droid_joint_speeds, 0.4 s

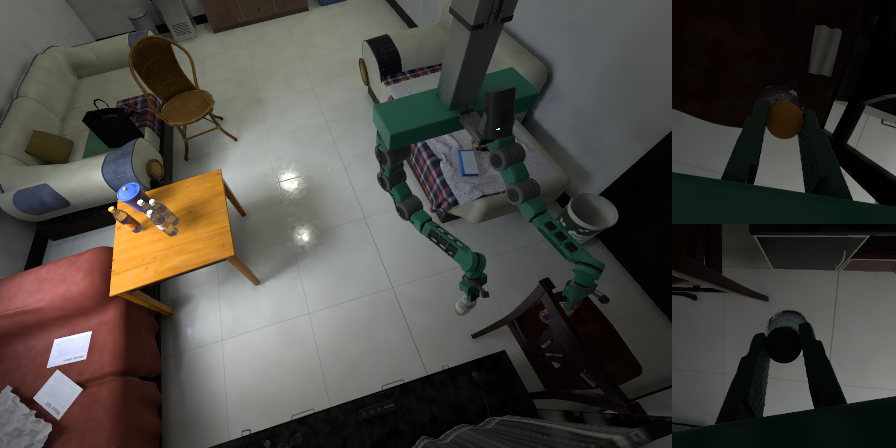R joints -16 4 43 59 149 100 149, 597 -67 657, 38 11 -92, 27 -96 0, 29. L joints 5 57 -7 41 157 82 157, 754 303 650, 39 3 -92, 9 -100 0, 29. Torso joints 75. Base. Camera 824 -641 1990, -51 7 -86, 28 95 -9

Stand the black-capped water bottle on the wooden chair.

[0.00, 0.00, 0.00, 0.00, 0.00, 0.00, 0.00, 1.00, 0.00, 0.01, 0.00, -0.01, 0.00, 0.00, 0.00, 0.45, 0.000, 0.000, 0.000, 0.000]
